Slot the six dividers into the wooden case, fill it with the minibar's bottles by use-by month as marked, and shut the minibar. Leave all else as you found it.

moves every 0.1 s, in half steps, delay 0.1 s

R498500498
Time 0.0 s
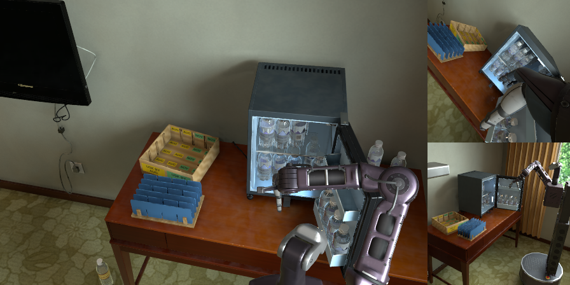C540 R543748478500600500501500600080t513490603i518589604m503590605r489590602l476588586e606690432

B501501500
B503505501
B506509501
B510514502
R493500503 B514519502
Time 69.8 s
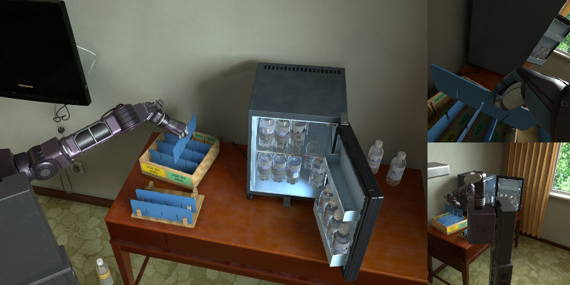C540 R463798615521593530591493459000t512532604i520543605m505544605r491536547l481535543e418729553

R509522497500506498500
hold
hold
hold
hold
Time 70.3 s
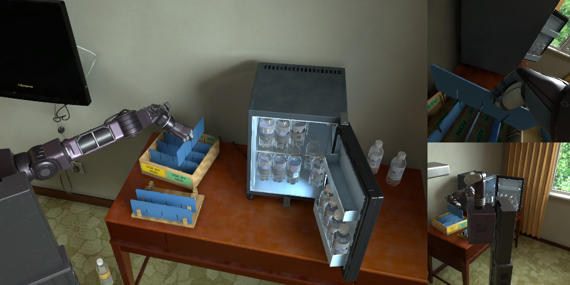C540 R466802614523593529589492455000t512532604i520543605m505544605r491536547l481535543e418733553

hold
R498504498498502498500
R499510496496504497500
R499516496
R498522498498502500500
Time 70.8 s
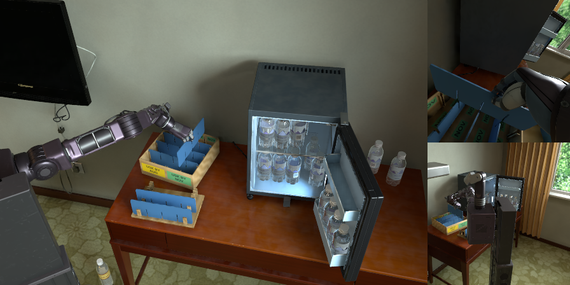C540 R466804614524593527588491453000t512532604i520543605m505544605r491536547l481535543e418736553

R498524500
R498524500
R496524497
R496522497
hold
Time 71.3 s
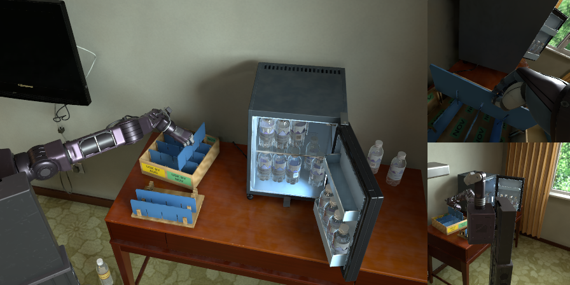C540 R466810614524593527588490453000t512532604i520543605m505544605r491536547l481535543e418742554

R498502500
hold
hold
hold
hold
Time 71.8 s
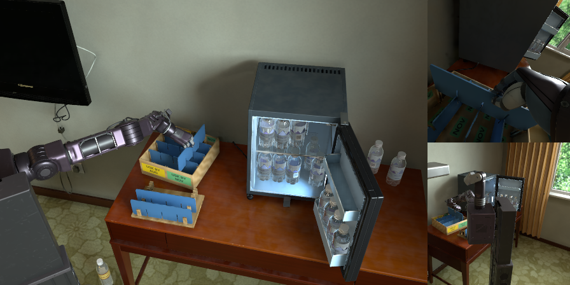C540 R466811614525593527588490453000t512532604i520543605m505544605r491536547l481535543e417743554

hold
hold
R498496498
hold
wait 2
R496514497
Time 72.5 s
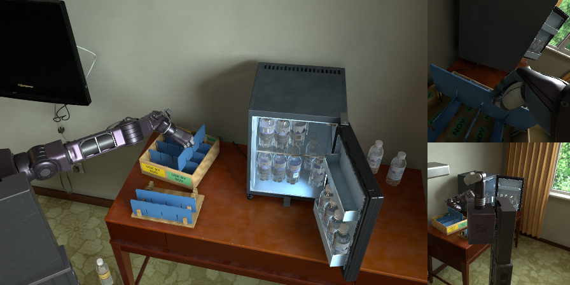C540 R466811614525593527588490453000t512532604i520543605m505544605r491536547l481535543e418743554

R496530497
R496538499
R498538500
R498538500
R496538497
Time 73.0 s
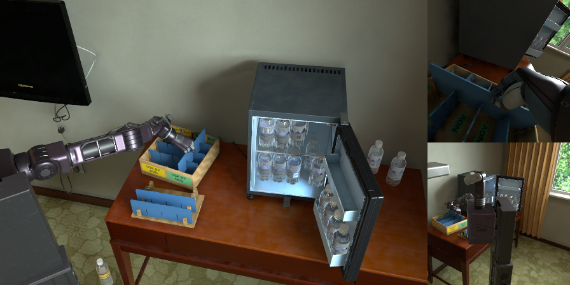C540 R466820614524593527588491453000t512532604i520543605m505544605r491536547l481535543e416752555

R498534498
R498528498500500498500
R496522497
R496516497
R498508500
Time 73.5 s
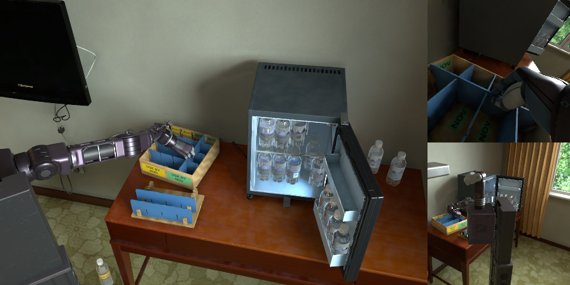C540 R466828614525593527588490453000t512532604i520543605m505544605r491536547l481535543e414759555

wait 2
Rt501508497i499495498m500497498
Rt500503499i500498499m500499499
Rt500499500i500501500m500501500
Rt500497500i500503500m500503500
Rt500495500i500505500m500505500
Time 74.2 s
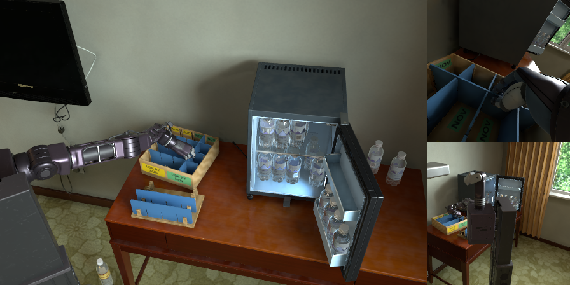C540 R466828614525593527588490453002t512531604i520545605m505545605r491536547l481535543e413760556

R498498498
Rt500499500i500505500m500505500r500500501l500500501
Rt500500501i500504500r500498505l501498503
Rr500499504l500499503
Rt500499500l501498504
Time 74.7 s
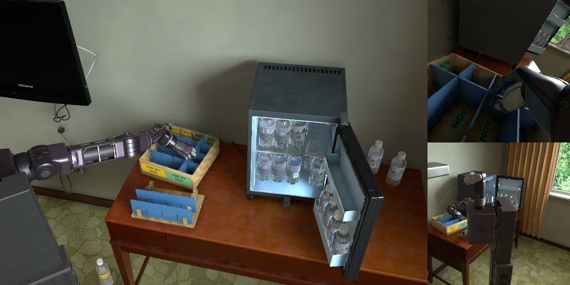C540 R466828614525593527588490453012t512527605i520552605m505552605r491534551l482534546e413760556

Rr500500502l500500503
R496492497l500500501
R496484497r500500502l500500501
R498466500
R496450499500498500500r500500502
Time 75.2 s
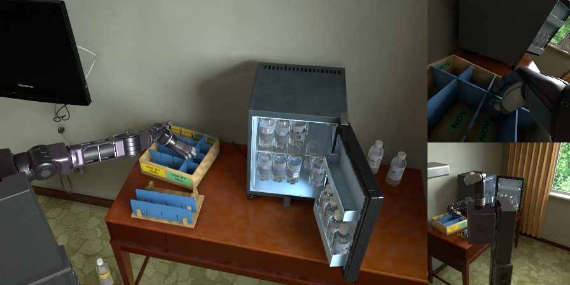C540 R466825614525593527588490453013t512527604i520552605m505552605r491534553l482533548e415757555

R487436504500492500500l501500501
R472432509500484500500
R455452517498474500500r500500501
R440480520498466502500
R435496524498462502500
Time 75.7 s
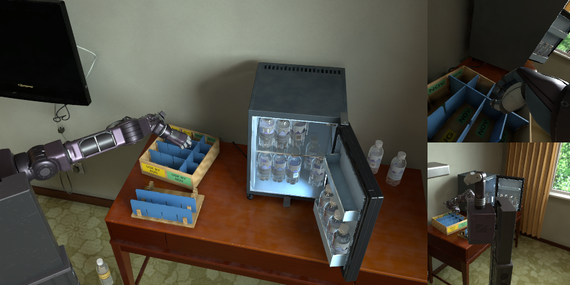C540 R456813618519593531596489472013t512526604i520552605m505552605r491534555l482533549e418739554

R435498524500462502500l500499501
R435498526500460500500
R435498526500460500500
R437496526500460502500
R437496526498462502500
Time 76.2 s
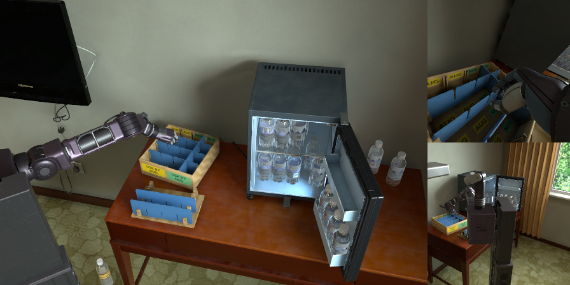C540 R441812624508593535599490504013t512526604i520552605m505552605r491534555l482532550e418734554

R437498526498462500500
R437498526500462500500
R437498526500460500500
R435496526500460502500
R435496527500460502500
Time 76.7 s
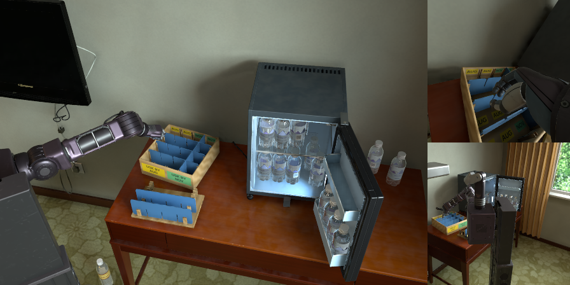C540 R422812632495594534591490541013t512527604i520552605m505552605r491534555l482532550e418734554

R436496528500462500500
R437498526500462500500
R437498526500462500500
R435498527500460502500
R435498527500460502500
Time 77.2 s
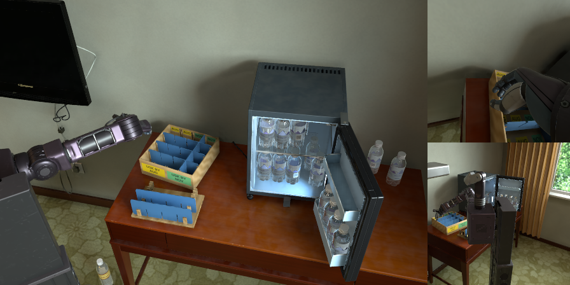C540 R407812638485594530573491567013t512527604i520552605m505552605r491534555l482532550e418739554

R436496528500462500500
R436496528500462500500
R437498526500462500500
R435498526500462500500
R435498527498460500500
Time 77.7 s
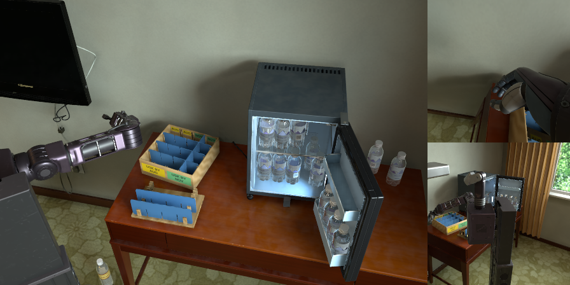C540 R391811645475594522547491588013t512527604i520552605m505552605r491534555l482532550e416750555

R435498527498460500500
R436498528500462500500
R441496525500464500500
R450496520500470500500
R463498514500478500500
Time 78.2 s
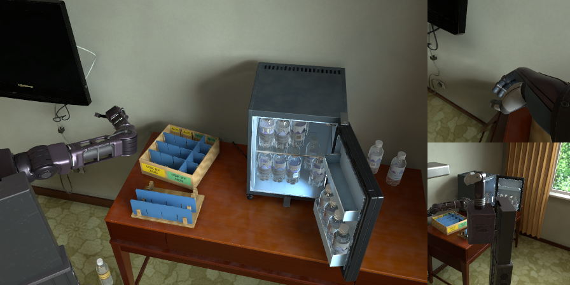C540 R375811652469594512514492599013t512527604i520552605m505552605r491534555l482532550e409760561

R479500505500488500500
R492498501
R498498498
hold
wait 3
B495499499
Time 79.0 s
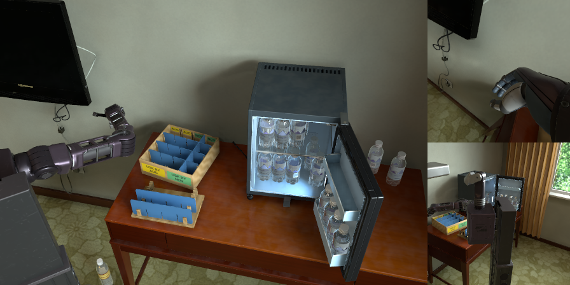C540 R373811653469595511511492599013t512527604i520552605m505552605r491534555l482532550e408761562

B486499497
B476498494
B467497492
B458497490
B451496489
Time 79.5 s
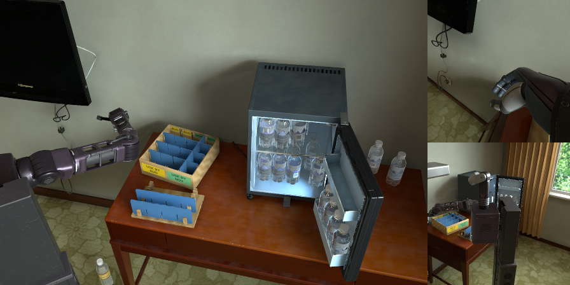C540 R385811639469595511513493599013t512527604i520552605m505552605r491534555l482532550e418761547

B445496487
B440495486
B436495485
B433495485
B432495484
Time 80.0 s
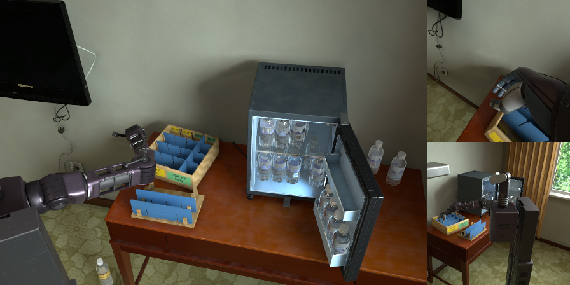C540 R410811606470595513518493598013t512527604i520552605m505552605r491534555l482532550e438761513

B433495484
B436495485
B440496486
R496502501500500500500 B444496487
B450496489
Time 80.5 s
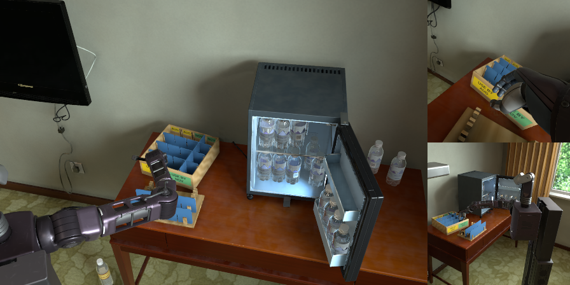C540 R432811574471594515524492597013t512527604i520552605m505552605r491534555l482532550e456761477

R498500502 B457496490
B465497492
B474498494
B484499496
hold
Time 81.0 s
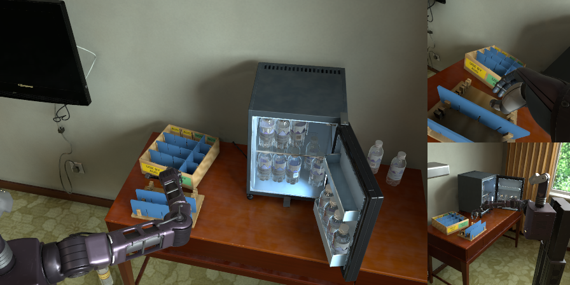C540 R446810552471594516527492596013t512527604i520552605m505552605r491534555l482532550e465762458

hold
hold
hold
hold
R501516494
